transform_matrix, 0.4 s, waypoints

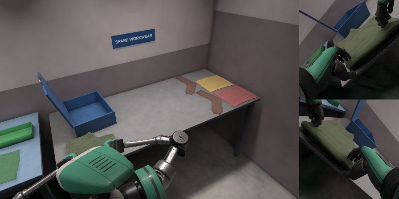R 505 -121 69, 20 1 -98, 96 20 20, 48, tips 15 15 125, 21 79 126, 4 78 126, -13 79 121, -27 81 109. L 507 77 69, 22 0 -98, -96 20 -21, 49, tips 15 -15 124, 21 -79 125, 4 -79 125, -13 -78 122, -28 -81 109. Base. Camera -368 0 1003, 75 -36 -55, -46 -89 -4
right matrix: -0.201 0.959 0.202 0.505 0.979 0.202 0.014 -0.121 -0.027 0.201 -0.979 0.069; gripper: 0.048; thumb: 0.015 0.015 0.125; index: 0.021 0.079 0.126; middle: 0.004 0.078 0.126; ring: -0.013 0.079 0.121; little: -0.027 0.081 0.109
left matrix: -0.198 -0.956 0.215 0.507 -0.979 0.202 -0.004 0.077 -0.040 -0.211 -0.977 0.069; gripper: 0.049; thumb: 0.015 -0.015 0.124; index: 0.021 -0.079 0.125; middle: 0.004 -0.079 0.125; ring: -0.013 -0.078 0.122; little: -0.028 -0.081 0.109
base: 0.000 0.000 0.000

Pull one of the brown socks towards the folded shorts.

right matrix: -0.190 0.980 0.058 0.532 0.981 0.191 -0.018 -0.134 -0.029 0.053 -0.998 0.177
left matrix: -0.198 -0.978 0.071 0.534 -0.979 0.200 0.024 0.062 -0.038 -0.065 -0.997 0.177; thumb: 0.015 -0.014 0.124; ring: -0.013 -0.079 0.122
